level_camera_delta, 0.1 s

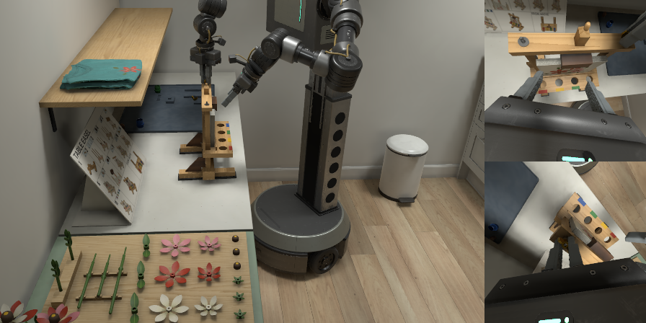R -134 642 1699, -1 100 0, 86 1 -52, 13. L -45 659 1569, -61 78 14, 22 -1 98, 82. Base. Camera 1734, 0 51 86, 100 -1 0

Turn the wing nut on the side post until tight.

R500500500500500500534 L500500500 B500500500
